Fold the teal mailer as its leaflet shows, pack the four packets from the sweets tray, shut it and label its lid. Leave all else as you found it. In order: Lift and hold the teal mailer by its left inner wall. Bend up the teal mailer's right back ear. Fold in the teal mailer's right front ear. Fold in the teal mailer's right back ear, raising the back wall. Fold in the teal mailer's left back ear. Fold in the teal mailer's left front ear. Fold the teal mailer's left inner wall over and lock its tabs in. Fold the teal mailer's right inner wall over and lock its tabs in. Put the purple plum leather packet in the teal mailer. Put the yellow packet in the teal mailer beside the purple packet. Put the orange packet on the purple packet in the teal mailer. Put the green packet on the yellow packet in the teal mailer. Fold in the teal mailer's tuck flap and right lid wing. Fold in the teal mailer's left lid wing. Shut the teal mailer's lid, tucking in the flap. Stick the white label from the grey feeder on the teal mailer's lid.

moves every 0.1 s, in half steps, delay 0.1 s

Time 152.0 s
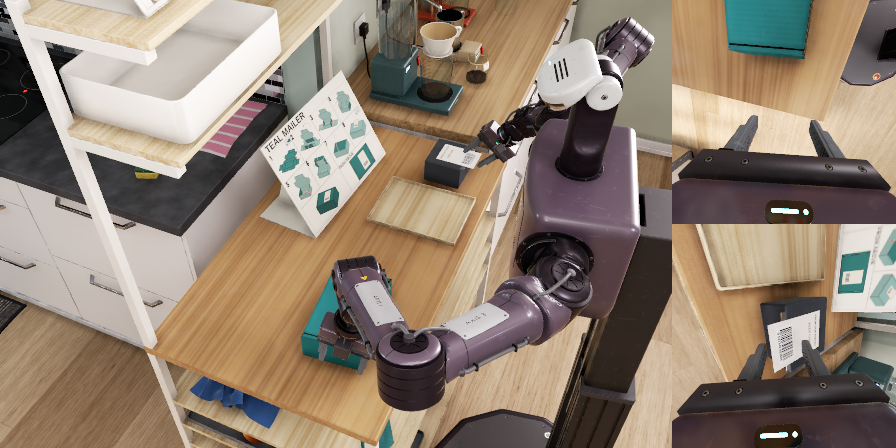C545 R582824644443577530432436536043e651707595 L485805457483598506593517466074e513707386

R501496498500500500472
hold
hold
R498500499
hold
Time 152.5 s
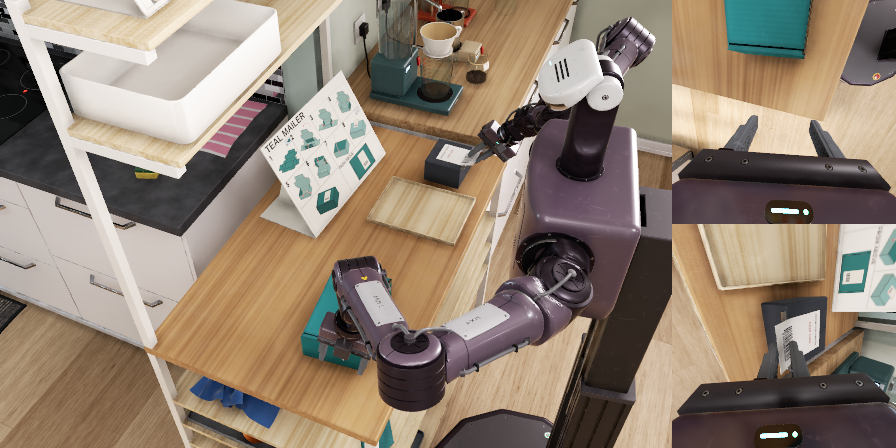C545 R583824644443577530432436536008e651707595 L486805456483598506593518466074e513707387

hold
R510512491
R509496493
R507476494e513486484
R502458496 L503498497
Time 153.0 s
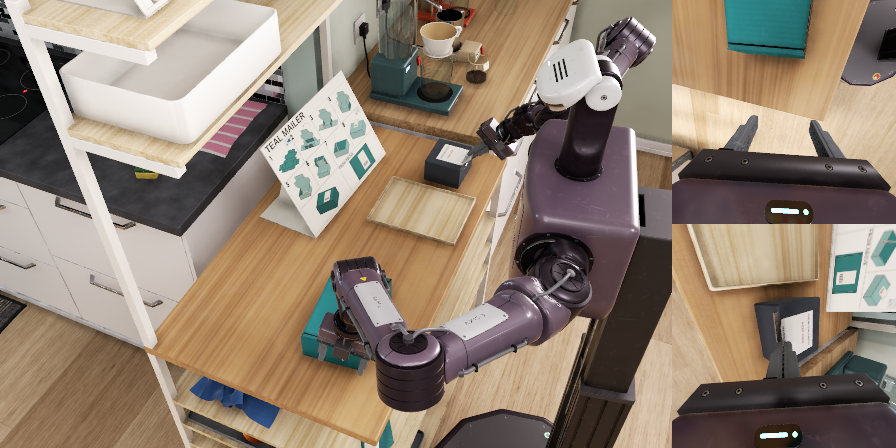C545 R581822645442576531433435535000e651706594 L485805457484598506593517467074e513708386

R496452500
R485454504
R479460508
R475462513
R477462514
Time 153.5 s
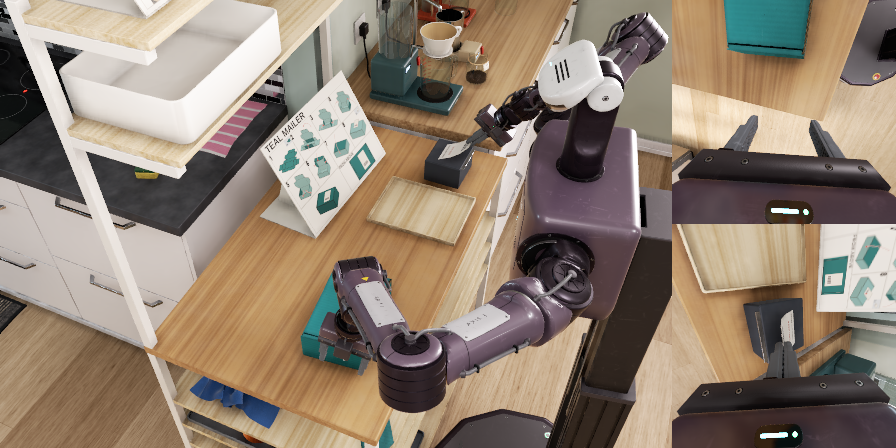C545 R579811646443577530432436536000e655701590 L486805456483598506593518466074e513708386

R481460509
R484456506
R485454504
R485458504
R492474503
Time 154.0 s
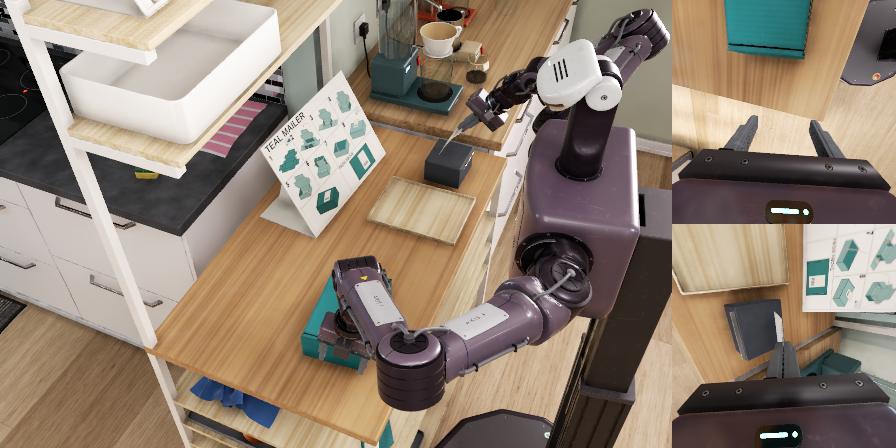C545 R573800650443577530432436536000e655698588 L486805457483598506593518466074e513708386

R498490499
hold
hold
hold
hold
